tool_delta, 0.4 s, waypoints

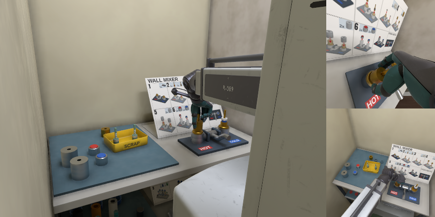R 156 333 929, 0 100 -1, 47 1 88, 52, tips 15 14 122, 24 81 123, 7 81 123, -9 32 79, -18 32 70. Base. Camera 433, 1 28 96, 100 -2 0

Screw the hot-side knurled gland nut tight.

R499499499499500408501t501499500i500500500m500500500r500500499l500501501
